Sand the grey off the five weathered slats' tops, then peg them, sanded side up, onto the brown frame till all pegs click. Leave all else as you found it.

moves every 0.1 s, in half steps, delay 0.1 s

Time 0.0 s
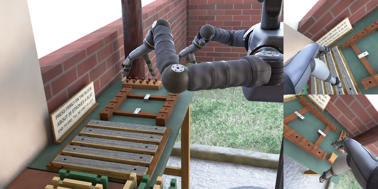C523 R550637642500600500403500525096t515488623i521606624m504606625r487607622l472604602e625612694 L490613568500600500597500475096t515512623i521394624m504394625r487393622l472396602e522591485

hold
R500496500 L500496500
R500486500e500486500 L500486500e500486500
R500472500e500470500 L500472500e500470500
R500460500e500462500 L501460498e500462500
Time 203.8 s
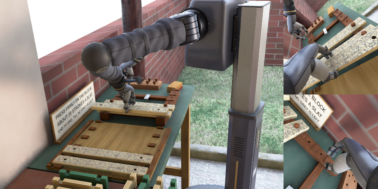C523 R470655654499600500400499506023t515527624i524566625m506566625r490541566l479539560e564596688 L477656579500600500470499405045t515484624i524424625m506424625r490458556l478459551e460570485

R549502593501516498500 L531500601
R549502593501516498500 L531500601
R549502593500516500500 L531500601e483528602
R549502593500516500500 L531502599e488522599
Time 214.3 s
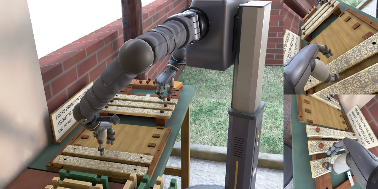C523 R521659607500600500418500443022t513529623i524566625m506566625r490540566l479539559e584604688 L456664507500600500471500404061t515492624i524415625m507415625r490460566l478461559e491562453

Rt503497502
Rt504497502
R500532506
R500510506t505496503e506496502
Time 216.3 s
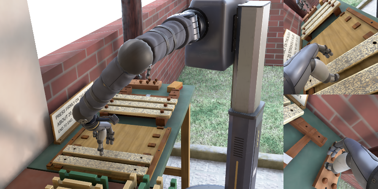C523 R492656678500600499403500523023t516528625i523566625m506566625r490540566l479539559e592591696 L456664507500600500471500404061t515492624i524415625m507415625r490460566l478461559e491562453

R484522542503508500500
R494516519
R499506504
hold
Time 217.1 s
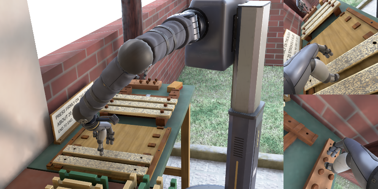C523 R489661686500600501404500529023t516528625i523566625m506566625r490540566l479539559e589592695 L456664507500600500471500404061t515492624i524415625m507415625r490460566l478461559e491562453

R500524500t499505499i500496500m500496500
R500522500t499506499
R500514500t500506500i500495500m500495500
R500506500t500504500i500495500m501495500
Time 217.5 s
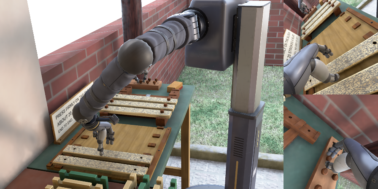C523 R489666686500600500404500529015t515532624i524562625m506562625r490540566l479539559e588595694 L456664507500600500471500404061t515492624i524415625m507415625r490460566l478461559e491562453

Rt500503500i500495500m501495500
Rt500499500i500495500m500501500
Rt501506498i500499499m500498498
R502496501t502515495i499495498m499494497r500501498l500500498
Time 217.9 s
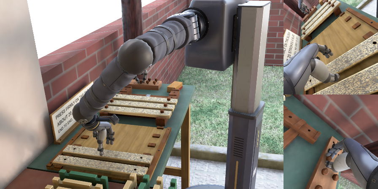C523 R489666686500600501404500529013t515532625i524558626m506561626r490540566l479539559e588595694 L456664507500600500471500404061t515492624i524415625m507415625r490460566l478461559e491562453

R502486501t502518494i499495497m499492497r500500497
R500462500i498493498l501500497
R498444496t501515495r500500497e502472513
R489432479500498500500i498493498m500492497r500500497l501501498
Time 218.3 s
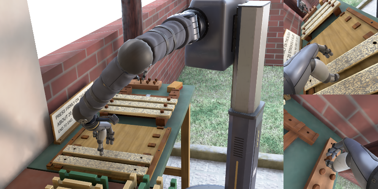C523 R489660686500600501404500529009t515535624i524559625m506560625r490540563l479539557e589594695 L456664507500600500471500404061t515492624i524415625m507415625r490460566l478461559e491562453

R476434458500494500500l500500498
R462458435500486500500r500500497l500500498
R452484418498480499500
R449496410498476499500t501514495r500500497l500501498
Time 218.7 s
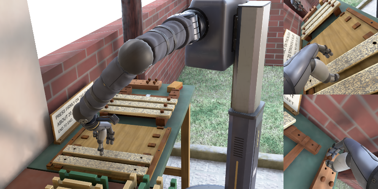C523 R483649675500600500402500522010t515535624i523559625m506560625r491540560l479539554e584590696 L456664507500600500471500404061t515492624i524415625m507415625r490460566l478461559e491562453

R447498409500474500500e432510480
R449498410500474500500e432506478
R449498410499474502500r499501499l500501498e432508472
R450498411500474500500e433508468
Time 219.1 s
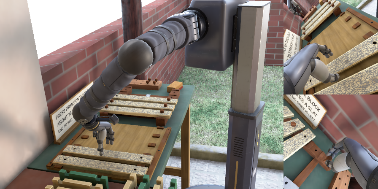C523 R471649654500600500400500502009t515535624i523559625m506560625r491540558l479540552e569593691 L456664507500600500471500404061t515492624i524415625m507415625r490460566l478461559e492562453

R450498411500474500500e431506463
R454498419500476503500t500514495r500501499l500501499e437504463
R460502430499480502500e448504465
R474510454e466506473
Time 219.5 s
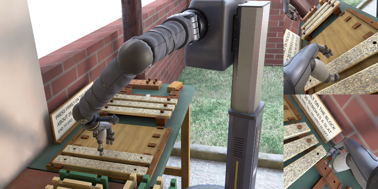C523 R460649636500600500401500483009t515535624i523559625m506560625r490541557l478542551e554594683 L455665507500600500471500404061t515492624i524415625m507415625r490460566l478461559e491562453

R489516477500496500500t500514496m500492496r500502499
R498514493
hold
hold
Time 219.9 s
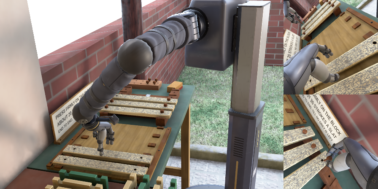C523 R457651631500600500402500480010t515535624i523559625m506560625r490543556l478542550e549595679 L456664507500600500471500404061t515492624i524415625m507415625r490460566l478461559e491562453

R500498500
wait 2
R497508497
R497514495
R498516496
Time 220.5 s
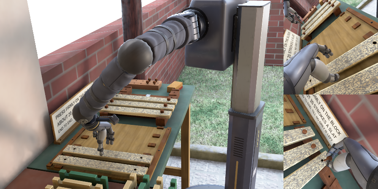C523 R457652631500600500402500480010t515535624i523559625m506560625r490543556l478542550e548596679 L456664507500600500471500404061t515492624i524415625m507415625r490460566l478461559e491562453

R498512499
R500516500
R502520501t501517494i499492497m500491497
R502518501t501519493i499491496m500490496
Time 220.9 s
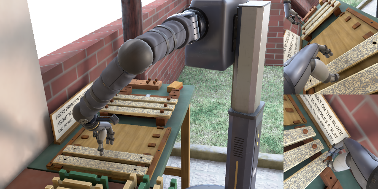C523 R457654630500600500402500480009t515535624i523559625m506560625r490543556l478542550e548597678 L456664507500600500471500404061t515492624i524415625m507415625r490460566l478461559e491562453

hold
hold
Rt501514495i498495498m500492496
hold
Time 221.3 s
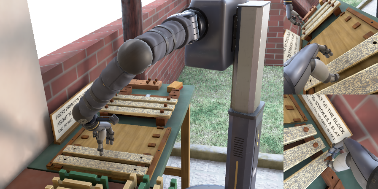C523 R457657630500600500402500480009t515535624i524557624m506560625r490543556l478542550e548598677 L456665507500600500471500404061t515492624i524415625m507415625r490460566l478461559e491562453

hold
R500504503i499494498
R500510503
R502520501
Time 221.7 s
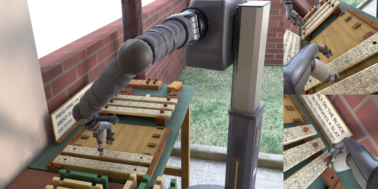C523 R457657630500600500402500480009t515535624i523558625m507560625r490543556l478542550e548598677 L456664507500600500471500404061t515492624i524415625m507415625r490460566l478461559e491562453

R502524501
R502520501t501515495m499491496
Rt501517494i498492498m499490496
Rt502519493i498491497m499489495
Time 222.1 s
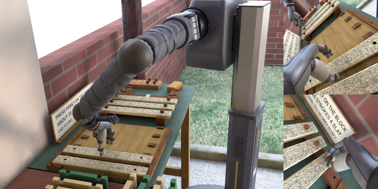C523 R457660630500600500402500480009t515535624i524558625m506560625r490543556l478542550e549600676 L456664507500600500471500404061t515492624i524415625m507415625r490460566l478461559e491562453

Rt502520492m500488495
Rt502516494i499493497m500491496 L500502500
R500504500t500505499i500498499m500497499 L500512500
R500502500t500499500i500501500m499501500 L500524497
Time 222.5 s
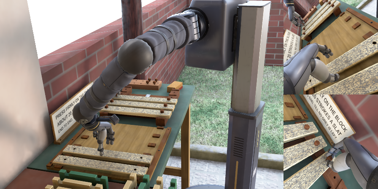C523 R457660630500600500402500480009t515535624i524558625m506560625r490543556l478542550e549600676 L456665507500600500471500404061t515492624i524415625m507415625r490460566l478461559e491562453

Rt500498500i499502500m500502500 L500530497
R500500500t500497500i499504500m500503500 L500528500t500496500i500504500m500504500
R500490500t500496500i500505500m500504500 L500520500t500495500i500505500m500505500
R500476500 L502514501t500495500
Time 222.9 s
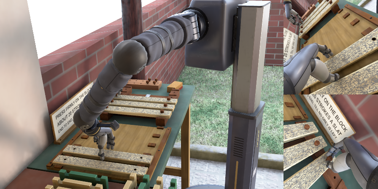C523 R457660630500600500402500480014t515532624i523560625m506562625r490543556l478542550e549600676 L456670507500600500471500404060t515491624i524416625m507416625r490460566l478461559e487563456

R500470500t500497500i500503500r500499502l500499501 Lt500496500i500505500m500505500
R497472500r500498506l501498505 Lt500496500i500505500m500505500
R481480497i500501500r500498504l500498504 Lt500496500i500505500m500505500
R470492495r500497505l501498506 Lt500496500i500501500m500499500
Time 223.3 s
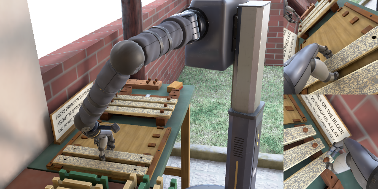C523 R456655630500600500402500480021t514529624i524565625m506565625r490542558l478541552e548598677 L456672507500600500471500404049t515486624i524422626m507422625r490460566l478461559e486563457

R477502496r500498504l500499504 Lt500495500i499503500m500502500
R491508498l501500504 Lt501487498i499507499m499506498r500500498l501499498
R501516498i500501500m501500500r500500502l500500502 L500496500t502479496i499512498m499512497r500500497
R504526501r500500502l500500502 L500488500t502478496i499513498l501499497
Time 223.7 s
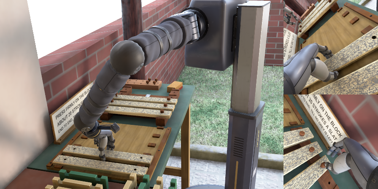C523 R452655629500600500402500480022t514529624i524565625m506566625r490539564l479539558e545597675 L456672507500600500471500404046t515484625i524422626m507422625r490460565l478461559e486563457

R504536501r500501501l500500501 L500474500t502477495i499514498m500513497r500500497
R507550504t500498501r500501501e505516494 L500462500r500500497l501500498
R505552504e505516494 L499454502l500500498e529486483
R506552505 L499450502t501477495r500500497l500500498
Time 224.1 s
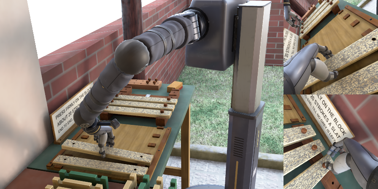C523 R452659629500600500402500480021t515529623i524566625m507566625r490540565l479539560e545599674 L456667507499600500471500404045t515483624i524424626m506424625r490459562l479460556e490562454

R506554505 L496456502
Rt501497502 L492466503r500499497l500499498
Rt501495502 L490482505
hold
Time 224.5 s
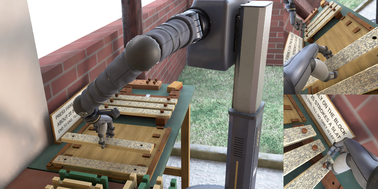C523 R453659629500600500402500479020t514531623i524566625m507566625r490540566l479539560e545599673 L457657506499600500471500404045t515483625i524424626m507424625r490459559l478460553e495559451

Rt502494503 Lr500499498l500499498
hold
Rt502494503
hold
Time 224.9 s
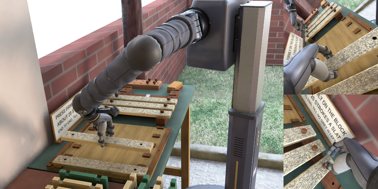C523 R452659629500600500402500479021t514530623i524566625m507566625r490540566l479539560e544599673 L457656506499600500471500404045t515483625i524424626m507424625r490458556l478459551e496559451

Rt502493503 L490502505
L488504505
L488504505
R508556507t503493502
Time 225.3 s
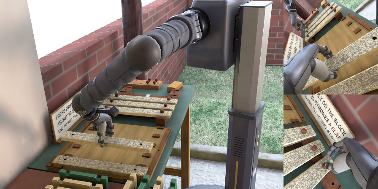C523 R452659629500600500402500479021t514529624i524566625m507566625r490540566l479539560e544599673 L456656507499600500471500404045t515483625i524424626m507424625r490458556l478458551e495559451

Rt503493502
hold
R509556508500502500500t503492501
R508538507 L497502516
R508504507 L504502538
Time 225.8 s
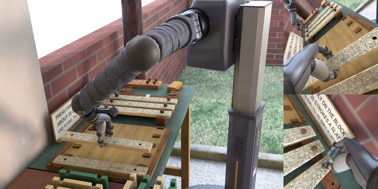C523 R452659629500600500402500480021t515529625i524566625m507566625r490540566l479539560e544599673 L456656507499600500471500404045t515483625i524424626m507424625r490458556l478458551e495559451

R514482518499504502500t503490502 L513500564
R528474538500510503500 L524498585
R546480556500514503500t499503499 L533496596
R560492571499516502500t498506498e567492548 L536496601
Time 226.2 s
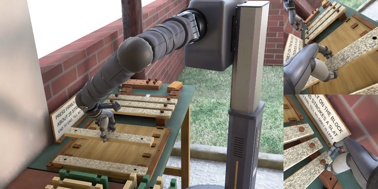C523 R455656633501600500401501483029t518521626i524566625m507566625r490540566l479539560e549598678 L458657520500600499471499404045t515483624i524424626m507424625r490458556l478458551e491560453

R562500581500518500500e574490549 L532498603
R562504584500520500500e577490543 L528500604
R562504584500520500500t499501500 L531500604
R564502582500520500500 L532498603
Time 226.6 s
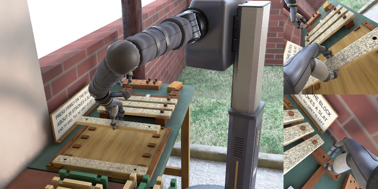C523 R469655650500600500400500497023t516527624i524566625m507566625r490540566l479539560e565596688 L465657542500600499471499404045t515483624i524424626m507424625r490458556l478458551e481564460

R565502581500520500500 L534498601
R565502581500520500500 L532498603e438524574
R562502581500518500500 L532498603e439520582
R561502582498518499500 L531500601
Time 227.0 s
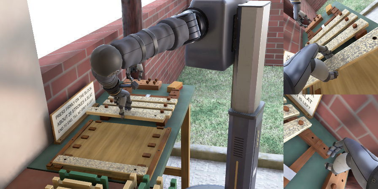C523 R483656668499600500401499513023t515528624i524566625m507566625r490540566l479539560e582594694 L473657565500600499470499404045t515483624i524424626m507424625r490458556l478458551e467570474

R562504581500518497500 L531500601
R560504577501516498500e560472510 L531498601
R550508565500512500500e547476507 L531498601
R533518545500508500500e528492501 L532500603
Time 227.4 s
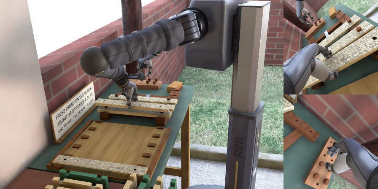C523 R497656686500600500403500526023t515528624i524566625m507566625r490540566l479539560e597588697 L480656588500600499470499404045t515483624i524424626m507424625r490458556l478458551e456576495

R517522523e514500499 L531500601
R506512508 L529498600
L531498601
L532498603
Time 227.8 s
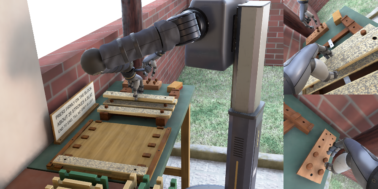C523 R502659693500600500404500529023t515528624i524566625m507566625r490540566l479539560e601587697 L487657611500600499471499404045t515483624i524424626m507424625r490458556l478458551e453583517

L532502597e511518597
L529510589e516516588
L519522567e519518567
L509534535e515522534
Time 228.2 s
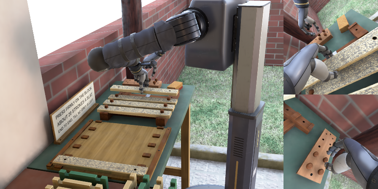C523 R502660693500600500404500529023t515528624i524566625m507566625r490540566l479539560e601587697 L494658633500600499471499404045t515483624i524424626m507424625r490458556l478458551e455588540

L502532510e509518511
L501516498
hold
hold
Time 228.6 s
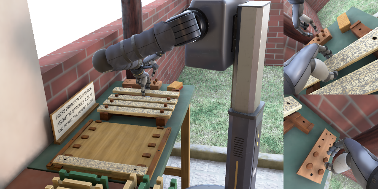C523 R502659693500600500404500529023t515528624i524566625m507566625r490540566l479539560e601587697 L495663638500600499471499404045t515483624i524424626m507424625r490458556l478458551e457591545

Lt503476495r500499500
hold
hold
L503496497
